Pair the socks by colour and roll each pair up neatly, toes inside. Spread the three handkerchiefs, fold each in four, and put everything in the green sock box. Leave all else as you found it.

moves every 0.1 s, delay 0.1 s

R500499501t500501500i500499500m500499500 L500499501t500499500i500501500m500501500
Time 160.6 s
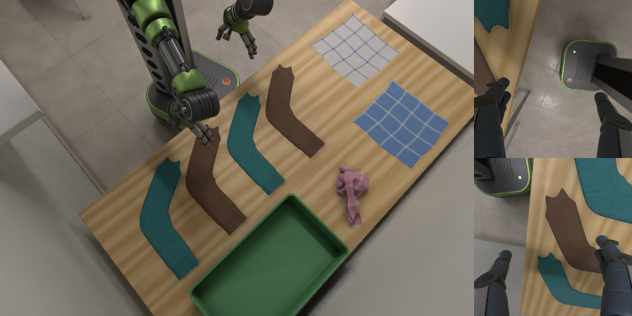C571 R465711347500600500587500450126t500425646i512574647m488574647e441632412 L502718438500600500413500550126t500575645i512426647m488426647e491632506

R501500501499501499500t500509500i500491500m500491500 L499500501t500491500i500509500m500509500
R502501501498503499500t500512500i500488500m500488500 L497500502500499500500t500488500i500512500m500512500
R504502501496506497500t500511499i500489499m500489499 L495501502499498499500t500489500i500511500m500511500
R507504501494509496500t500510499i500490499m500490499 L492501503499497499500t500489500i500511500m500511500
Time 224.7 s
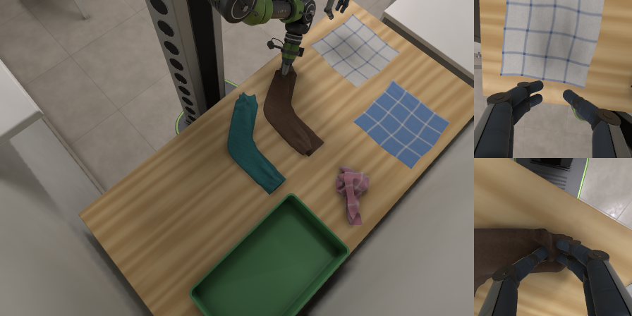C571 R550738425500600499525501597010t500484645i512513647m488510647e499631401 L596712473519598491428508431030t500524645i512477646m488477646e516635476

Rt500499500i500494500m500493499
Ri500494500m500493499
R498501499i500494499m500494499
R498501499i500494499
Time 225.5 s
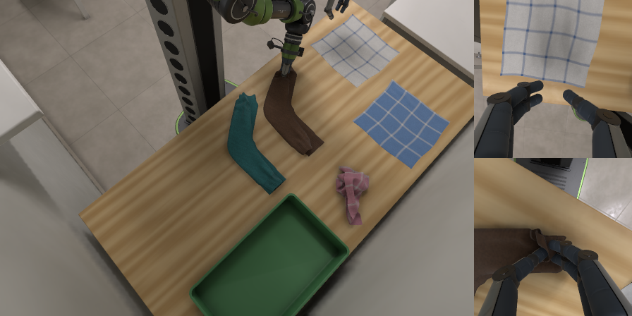C571 R550738425500600500525500597000t500485645i512501646m488502647e498632401 L596712473519598491428508431030t500524645i512477646m488477646e516635476

Rt500523488
R499501500t500522489i500484491m500481490
R499502500
hold
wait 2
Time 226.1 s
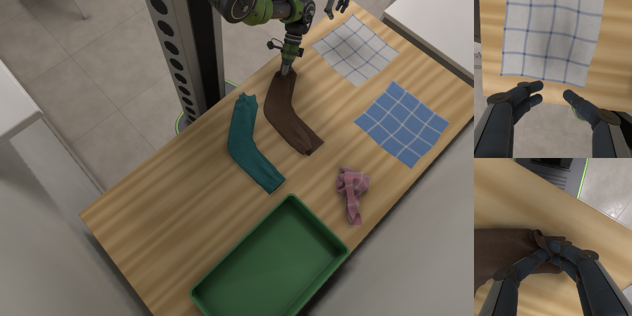C571 R550739425500600500525500597000t500487644i512501645m488500646e499631401 L596712472519598491428508431030t500524645i512477646m488477646e516635476

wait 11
R499500499502500500500
R499497498503501500500
R498493497505501499500
R498489496507500498500
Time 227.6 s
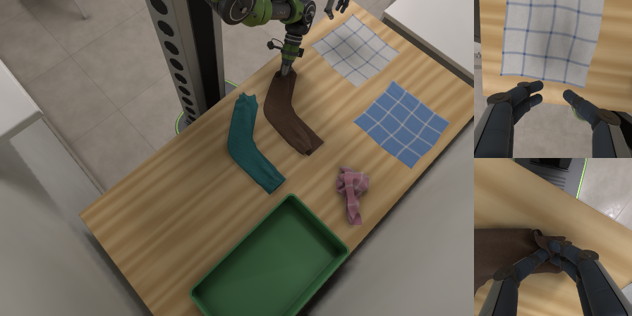C571 R550738425500600502526498597000t500487644i512501645m488500646e498632400 L596712473519598491428507431030t500524645i512477646m488477646e516635476

R498487495508500498500
R498486495508500498500
R498488496507500498500
R498491497505500498500
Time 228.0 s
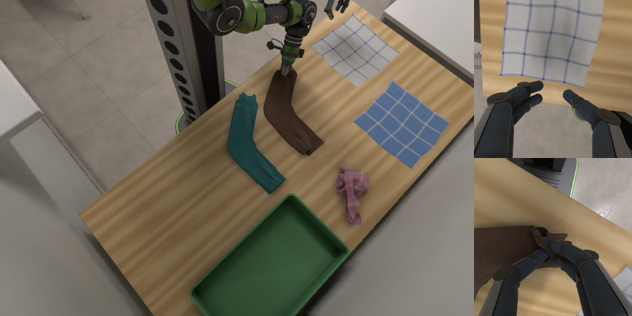C571 R549734424502599510526489596000t500487644i512501645m488500646e491634394 L596712472519598491428508431030t500524645i512477646m488477646e516635476

hold
hold
R499499500
hold
hold
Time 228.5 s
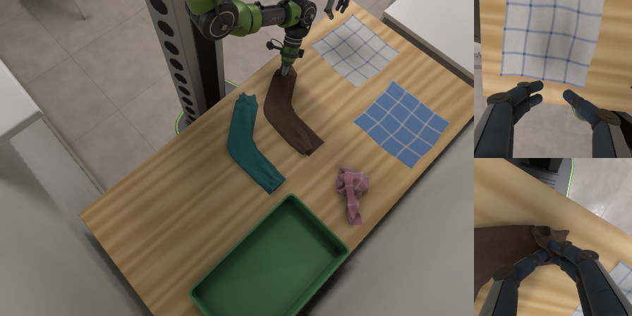C571 R549732423504599514526486596000t500487644i512501645m488500646e487635391 L596712472519598491428508431030t500524645i512477646m488477646e516635476

hold
R499499499502500499500
R499498497505500499500
R499498495508500498500
R500498493510500498500
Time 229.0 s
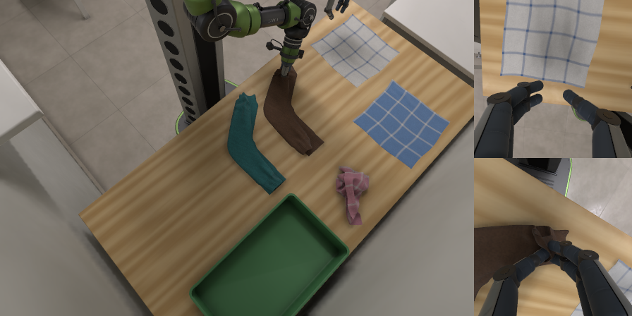C571 R549732423504598518526481595000t500487644i512501645m488500646e485635389 L596712472519598491428507431030t500524645i512477646m488477646e516635476

R499498491512500497500
R500498490513500496500
R499499490513500496500
R499500490513500496500
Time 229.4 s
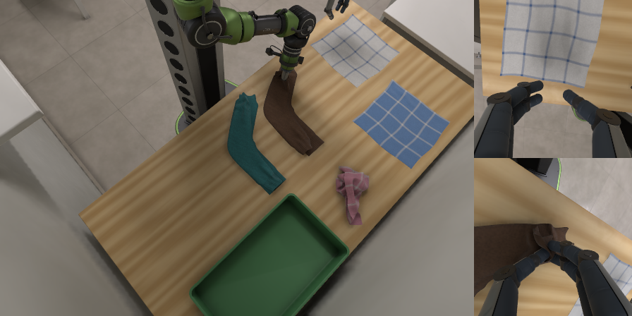C571 R550731420508595530525469592000t500487644i512501645m488500646e480636386 L596712472519598491428508431030t500524645i512477646m488477646e516635476

R499501489513500496500
R498502489513500496500
R499504488512500496500
R498506488512500496500
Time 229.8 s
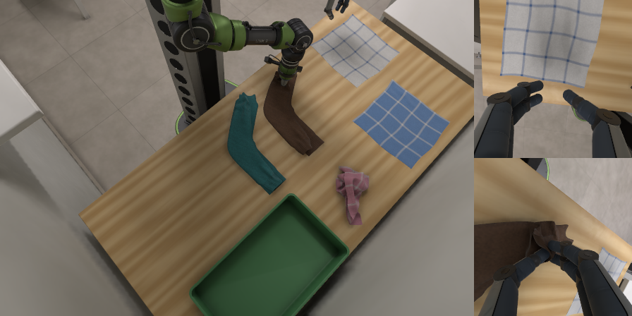C571 R550732416512588546523452585000t500487643i512501645m488500646e473636383 L596712472519598491428508431030t500524645i512477646m488477646e516635476

R498508488511500497500
R498508488510500497500
R499507490508500497500
R499506492507500498500
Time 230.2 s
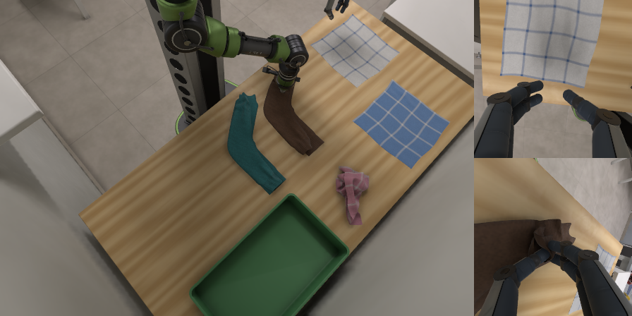C571 R549734413515581557521441578000t500487643i512501645m488500646e471636383 L596712472519598491428508431030t500524645i512477646m488477646e516635476

hold
R499502498
hold
hold
R500498502
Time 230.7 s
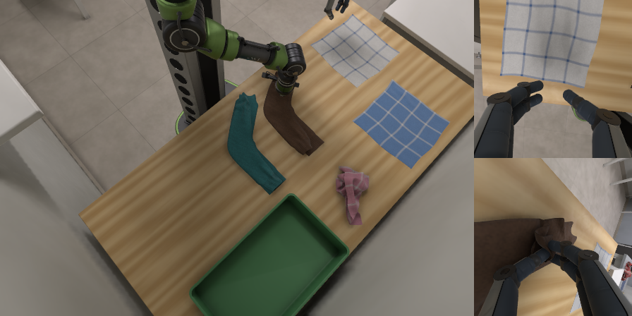C571 R549735412516579560520438576000t500487643i512501645m488500646e471636383 L596712472519598491428508431030t500524645i512477646m488477646e516635476

R501497504
R501494506
R502493507
R501491506
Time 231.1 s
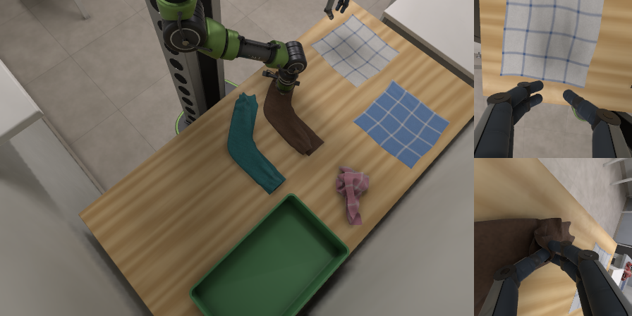C571 R550734413516579560520438576000t500487643i512501645m488500646e471636383 L596712472519598491428508431030t500524645i512477646m488477646e516635476

R501490504
R500489501504500499500
R499490498509500497500
R497494495510500497500
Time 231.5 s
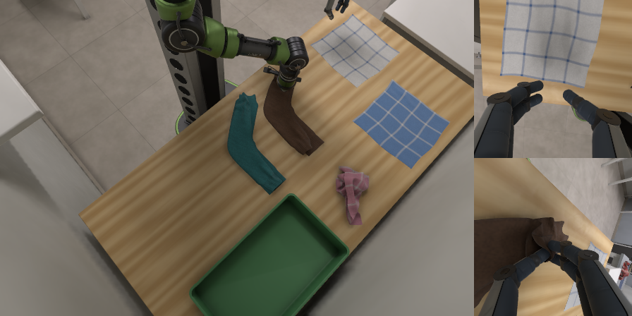C571 R550731414516577561520437575000t500487643i512501645m488500646e470636383 L596712472519598491428508431030t500524645i512477646m488477646e516635476

R497497494508500498500
R498501494505500499500
R498505494503500499500
R498509494
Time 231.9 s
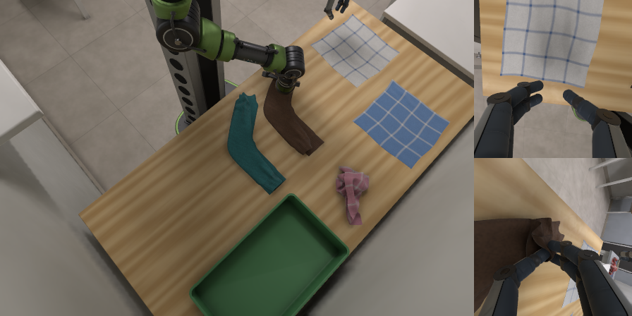C571 R550730412518571568518429568000t500487643i512501645m488500647e468636383 L596712472519598491428508431030t500524645i512477646m488477646e516635476

R498511494501500499500
R498511495
R498510496501500500500
R498507497
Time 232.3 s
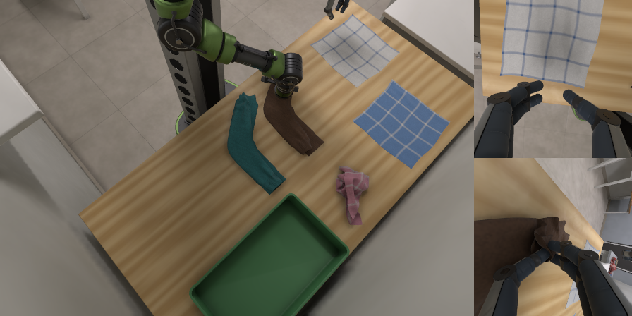C571 R549734410518570569518428568000t500487643i512501645m488500647e470636383 L596712472519598491428508431030t500524645i512477646m488477646e516635476

hold
hold
hold
R499499500497500500500t500520490i500485491m500482489
R499499499494500501500t500513494i500493495m500491494
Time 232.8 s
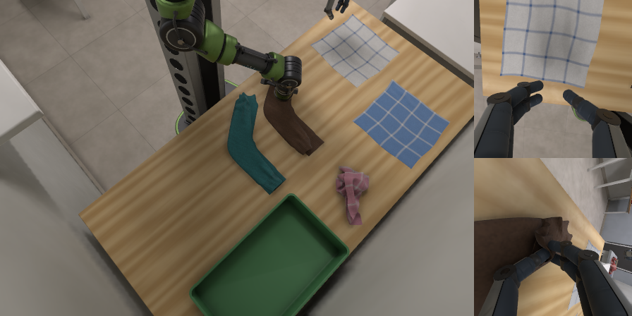C571 R549735410518570569518428567000t500487643i512501645m488500647e470636383 L596712472519598491428508431030t500524645i512477646m488477646e516635476

R499499499490500502500t500499500i500510500m500509499
R499499498487500504500t500489502i500520501m500521500
R498500497484500504500t500486503i500522502m500523501
R499499496483501504500t500485502m500519500
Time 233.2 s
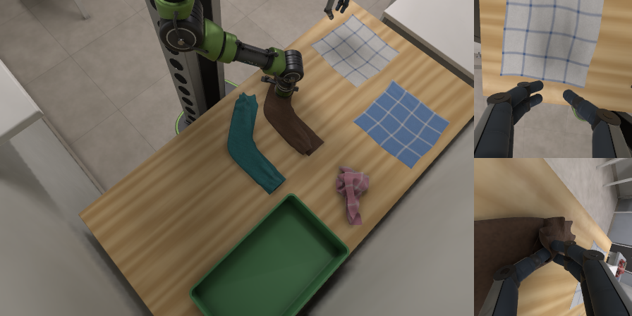C571 R549735409516576562519435574006t500486643i512509645m488508646e470636383 L596712472519598491428508431030t500524645i512477646m488477646e516635476

R498500496482500504500t500489501i500507500m500508500
R498500497482500505500t500491501i500502500m500502500
R498500497481500505500t500493501
R499500497481500505500m500499500
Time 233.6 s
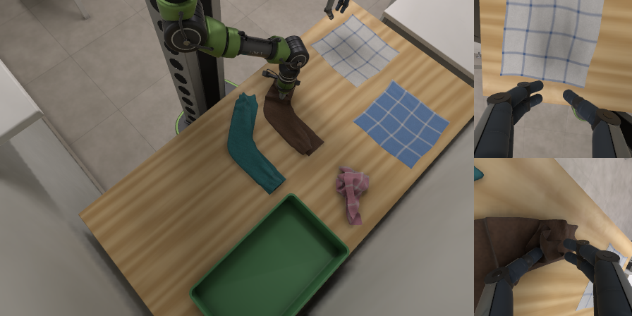C571 R548735408512588545522453585033t500474645i512524646m488525646e471636383 L596712472519598491428508431030t500524645i512477646m488477646e516635476

R498501496481500505500t500496501
R498501496482500505500
R499500496483500504500t500499501
R499500496484500504500t500500501
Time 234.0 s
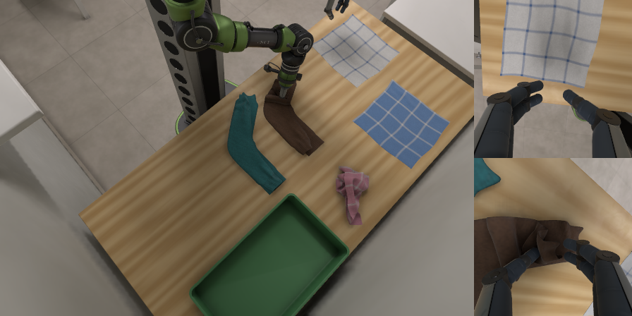C571 R548736406506597522525477594037t500470646i512524647m488524646e478636385 L596712472519598491428508431030t500524645i512477646m488477646e516635476

R499500497486500503500t500501501
R499500498489500503500t500502500
Rt500503500
hold
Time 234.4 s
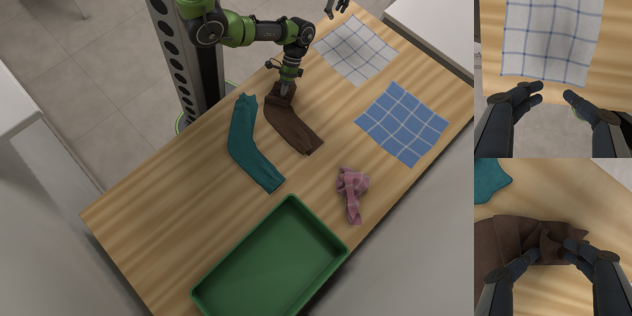C571 R548736404502600507525492596036t500471647i512524647m488524646e482636387 L596712472519598491428508431030t500524645i512477646m488477646e516635476

Rt500502499
Rt500502499
hold
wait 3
R499494500499500500500
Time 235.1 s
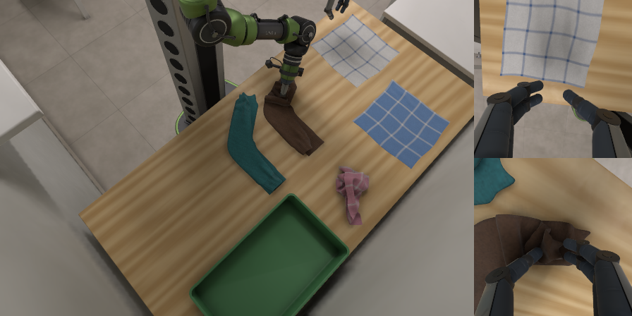C571 R548736404502600505526494597032t500475645i512524647m488524646e484636387 L596712472519598491428508431030t500524645i512477646m488477646e516635476

R498488501497500501500
R499482502496500501500
R499481505495500501500
R500485508
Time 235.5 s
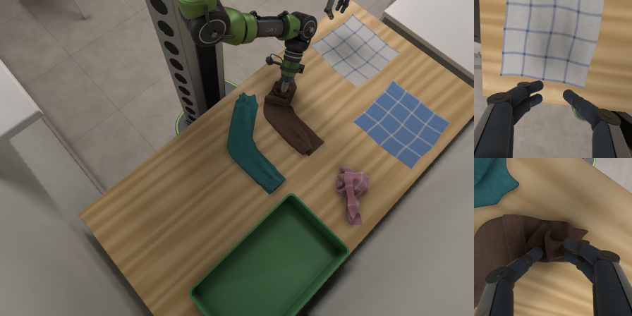C571 R548732404501600502526498597032t500475645i512524647m488524646e483636387 L596712472519598491428508431030t500524645i512477646m488477646e516635476

R501490513
R503494519
R504497525
R506498530
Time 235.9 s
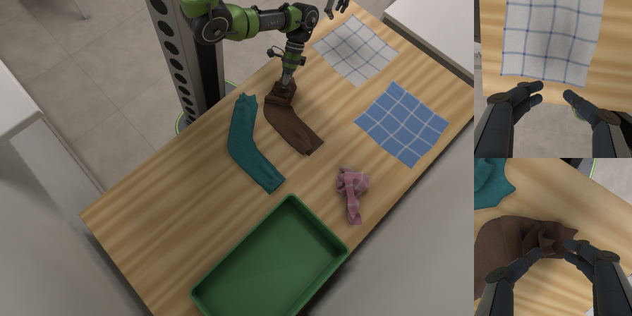C571 R549728410500600500526500597032t500475645i512524647m488524646e485635389 L596712472519598491428508431030t500524645i512477646m488477646e516635476

R506498532
R506498529
R504499524
R503500515
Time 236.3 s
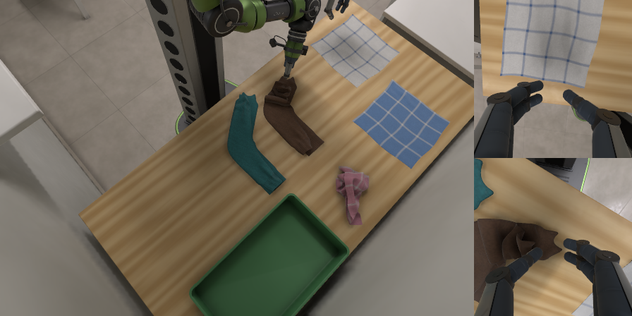C571 R551728420500600500526500597032t500475645i512524647m488524646e491634394 L597712472519598491428508431030t500524645i512477646m488477646e516635476

hold
hold
R499499500
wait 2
R497500494t500505500i500495500m500495500
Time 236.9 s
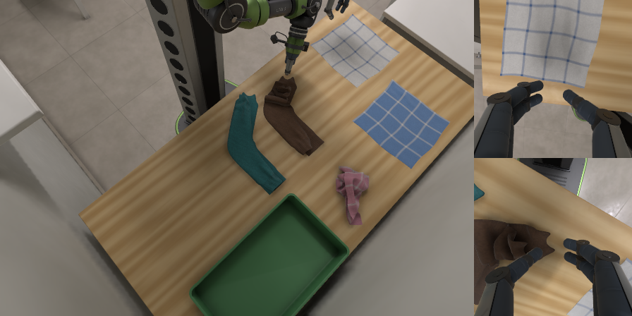C571 R552728422500600500526500597032t500475645i512524647m488524646e492634395 L596712472519598491428508431030t500524645i512477646m488477646e516635476

R495500488
R493500480t500505500i500495500
R493500476t500504500i500495500m500495500
R492501473t500503499i500498499m500498499
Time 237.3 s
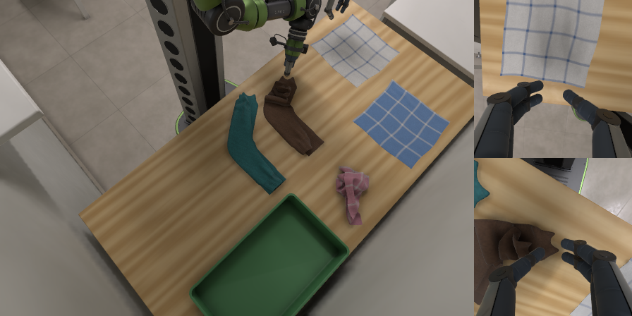C571 R550728418500600500526500597022t500480645i512519647m488520646e489635392 L597712473519598491428507431030t500524645i512477646m488477646e516635476

R492502473t500510497i500493498m500493498
R492503474t500502500i500498500m500499500
R493504477t500506498i500495499m500495499
R494506480t500498501i500501501m500501501
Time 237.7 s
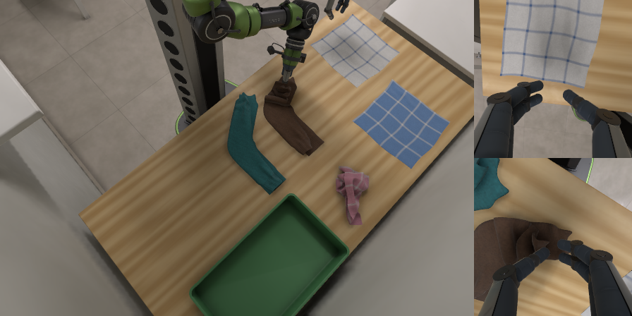C571 R548729410500600500526500597011t500487644i512515645m488515645e485635389 L596712472519598491428508431030t500524645i512477646m488477646e516635476

R495509483t500496501m500501501
R496515487
R497519492
R498519496
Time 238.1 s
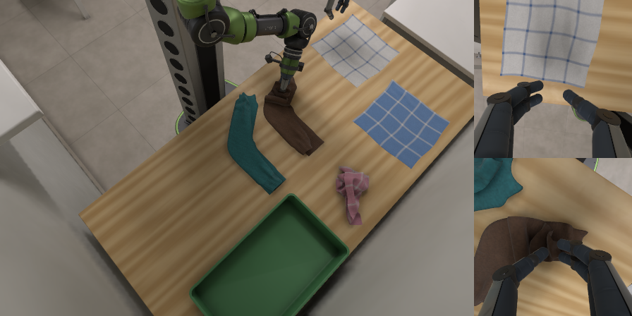C571 R547732404500600500526500597015t500484645i512515646m488516646e482636387 L596712472519598491428508431030t500524645i512477646m488477646e516635476

R499515499
R499509500
R499504500
hold
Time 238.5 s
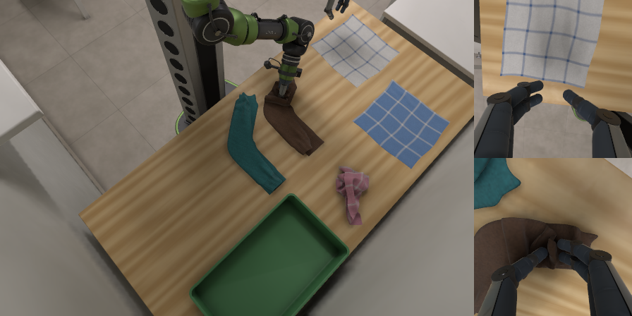C571 R546738403500600500526500597016t500483645i512515646m488516646e485635388 L596712472519598491428508431030t500524645i512477646m488477646e516635476

hold
hold
Rt500504500i500496500m500495500
hold
Ri500496500m500495500
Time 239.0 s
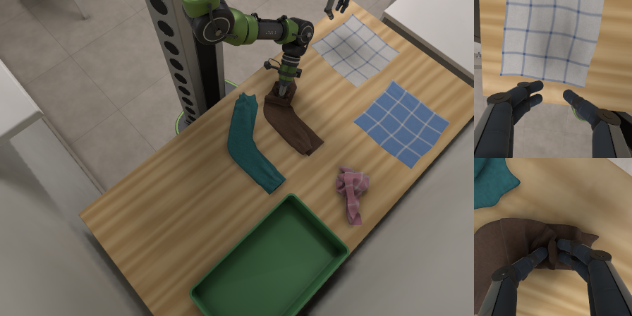C571 R546738403500600500526500597012t500485645i512514646m488514647e485635388 L596712472519598491428508431030t500524645i512477646m488477646e516635476

Rt500504500i500495500m500495500
Rm500495500
Rt500504500i500495500m500495500
Rt500504500i500495500m500495500
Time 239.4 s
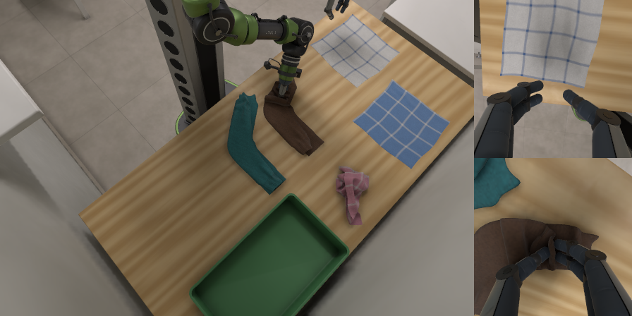C571 R546738403500600500526500597003t500489645i512509647m488508647e485635388 L596712472519598491428508431030t500524645i512477646m488477646e516635476

Rt500504500i500495500m500494500
Rt500505500i500494499m500493499
Rt500501500i500493499m500493499
Rt500507497i500493497m500493497
Rt500518491i500486493m500485492
Rt500527485i500480489m500479488
Rt500528484i500478488m500477487
hold
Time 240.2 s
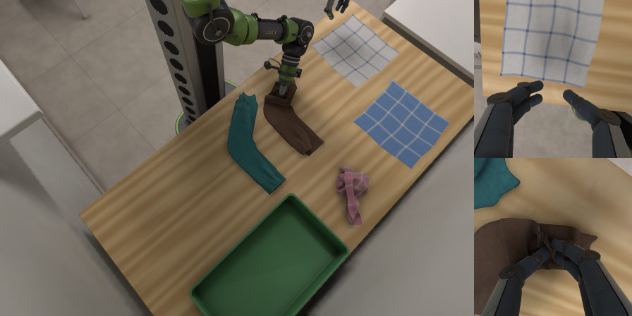C571 R546738403500600500526500597000t500490646i512505647m488505647e485635388 L596712472519598491428508431030t500524645i512477646m488477646e516635476

hold
hold
hold
Rm500478488
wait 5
R500499502
R501498505
R502496508
R502496510
R502497512
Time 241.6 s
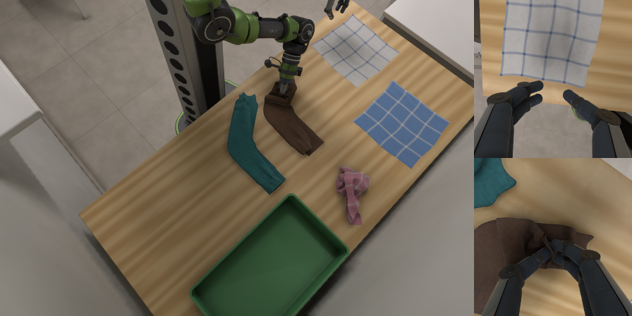C571 R547737405500600500526500597000t500490646i512505647m488505647e486635389 L596712472519598491428508431030t500524645i512477646m488477646e516635476

R502498514
R502499514
R503499515
R503499515
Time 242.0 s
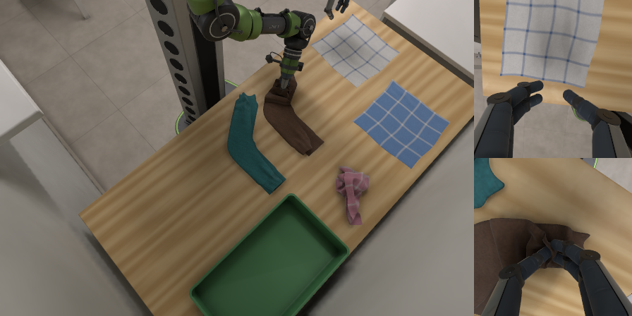C571 R548736410500600500526500597000t500490646i512505647m488505647e489635391 L596712472519598491428508431030t500524645i512477646m488477646e516635476

R502499515
R502499514
R501500513
R501500511
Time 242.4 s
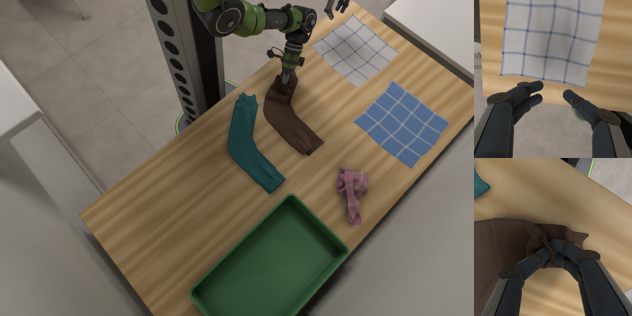C571 R549736415500600500526500597000t500490646i512505647m488505647e492634394 L596712472519598491428508431030t500524645i512477646m488477646e516635476

R501500509
hold
R499500503
R499499501
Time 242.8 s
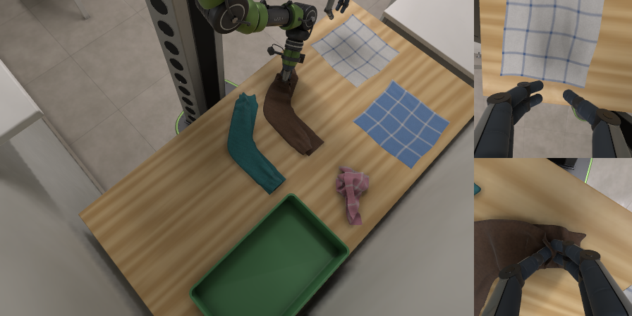C571 R550737417500600500526500597000t500490646i512505647m488505647e493634395 L596712472519598491428508431030t500524645i512477646m488477646e516635476

hold
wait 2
R499500501
R500500504
R500500507
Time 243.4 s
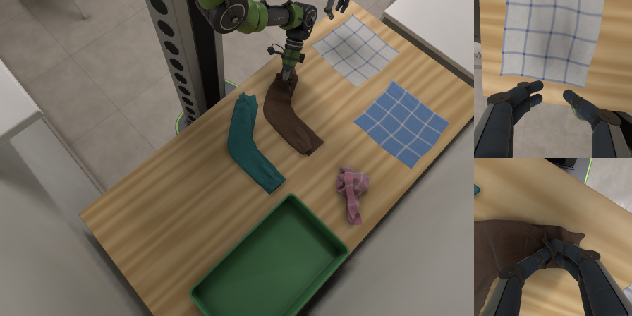C571 R550736418500600500526500597000t500490646i512505647m488505647e493634395 L596712472519598491428508431030t500524645i512477646m488477646e516635476

R501500510
R501500512
R501500513
R500500512
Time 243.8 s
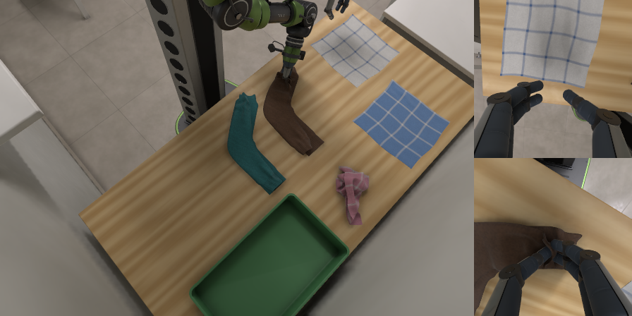C571 R550737421500600500526500597000t500490646i512505647m488505647e496633398 L596712472519598491428508431030t500524645i512477646m488477646e516635476

R500500512
R500500510
R500500507
R500500504
